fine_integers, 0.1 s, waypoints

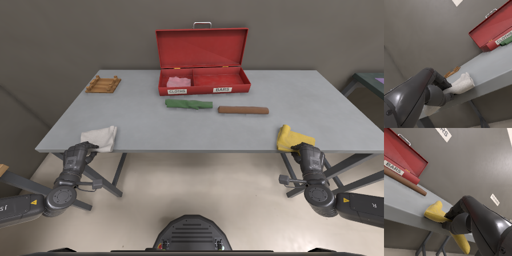R 396 -429 877, 70 -18 -69, 65 -24 72, 0, tips 14 36 126, 20 52 126, 3 52 127, -13 47 121, -28 48 109. L 398 410 876, 72 9 -69, -68 -15 -72, 0, tips 15 -37 126, 23 -52 126, 4 -51 127, -13 -47 122, -27 -49 109. Base. Head 0 49. Camera 81 0 1397, 64 0 -77, 0 -100 0
39593,-42886,87713,19779,14210,6662,25,1411,3649,12591,1997,5157,12593,313,5192,12738,-1260,4739,12129,-2791,4847,10933,39794,41010,87644,-18971,15664,-7200,0,1511,-3727,12569,2268,-5174,12614,420,-5142,12664,-1282,-4739,12192,-2726,-4937,10930,0,0,0,2,8490

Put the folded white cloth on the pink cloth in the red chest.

39793,-42886,88713,19786,14214,6655,0,1762,6348,11525,1950,3792,12077,441,4227,12276,-1253,4804,12115,-2782,4843,10933,39994,41010,88644,-18942,15649,-7261,0,1739,-6359,11504,2025,-3890,12007,477,-4210,12188,-1275,-4769,12177,-2714,-4931,10929,32,24,1,4,8486
